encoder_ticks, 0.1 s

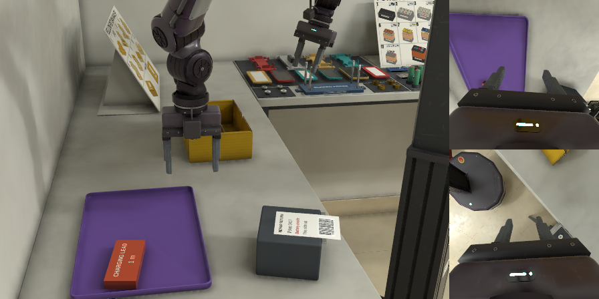R joints 46 76 -85 116 -41 -15 22, 355 -254 159, 15 27 -95, 98 4 17, 49. L joints 31 86 -79 110 -45 -18 56, 273 404 118, 0 0 -100, -77 -64 0, 81. Torso joints 931. Base. Camera -322 1165 594, 51 -75 -42, -83 -56 0
2569,2918,1079,3364,1576,1880,2301,49,2402,3023,1150,3295,1538,1843,2686,81,931,0,0,2048

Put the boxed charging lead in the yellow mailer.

2569,2918,1079,3365,1576,1879,2301,49,2385,3073,1152,3203,1577,1949,2567,81,931,0,0,2048
